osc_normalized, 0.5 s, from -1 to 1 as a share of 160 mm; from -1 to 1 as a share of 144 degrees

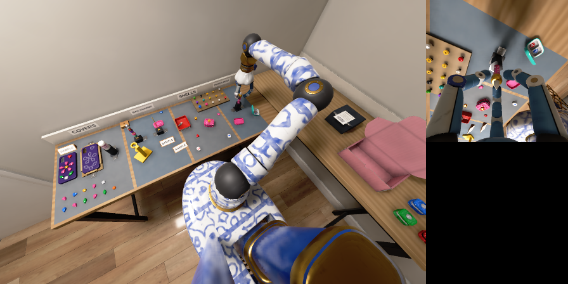R 426 -350 962, 0 1 -100, -98 21 0, 27, tips 0 -22 146, 19 11 146, -19 11 147. Base. Camera -5 115 1511, 41 -27 -87, -55 -84 0

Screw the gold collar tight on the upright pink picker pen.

[0.001, 0.003, -0.003, 0.000, 0.000, -0.003, 0.76, 0.000, 0.036, 0.000, -0.032, -0.017, 0.001, 0.030, -0.012, 0.001, 0.000, 0.000, 0.000]
